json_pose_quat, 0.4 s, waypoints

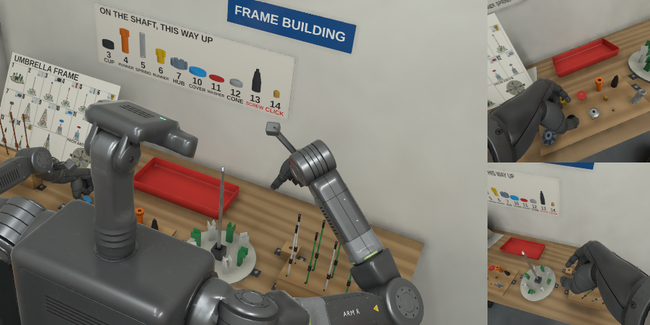R 489 -89 379, 5 50 -86, 100 -9 0, 11, tips 15 29 125, 16 66 126, 7 44 74, -10 40 66, -21 39 60. L 485 444 94, 0 -37 -93, -100 0 0, 23, tips 15 -20 125, 15 -73 126, 6 -43 75, -10 -40 66, -22 -39 60. Base. Camera -572 -457 1247, 74 32 -59, 44 -90 6
{"right": {"position": [0.489, -0.089, 0.379], "rotation": [0.177, -0.714, -0.650, -0.193], "gripper": 0.011, "thumb": [0.015, 0.029, 0.125], "index": [0.016, 0.066, 0.126], "middle": [0.007, 0.044, 0.074], "ring": [-0.010, 0.040, 0.066], "little": [-0.021, 0.039, 0.060]}, "left": {"position": [0.485, 0.444, 0.094], "rotation": [0.134, 0.696, -0.693, 0.134], "gripper": 0.023, "thumb": [0.015, -0.020, 0.125], "index": [0.015, -0.073, 0.126], "middle": [0.006, -0.043, 0.075], "ring": [-0.010, -0.040, 0.066], "little": [-0.022, -0.039, 0.060]}, "base": [0.000, 0.000, 0.000]}

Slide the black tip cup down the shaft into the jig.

{"right": {"position": [0.489, -0.091, 0.381], "rotation": [0.177, -0.714, -0.650, -0.191], "index": [0.015, 0.066, 0.126], "middle": [0.007, 0.044, 0.075], "ring": [-0.010, 0.041, 0.066]}, "left": {"position": [0.485, 0.460, 0.051], "rotation": [0.129, 0.696, -0.694, 0.130], "ring": [-0.010, -0.040, 0.067], "little": [-0.021, -0.039, 0.060]}}
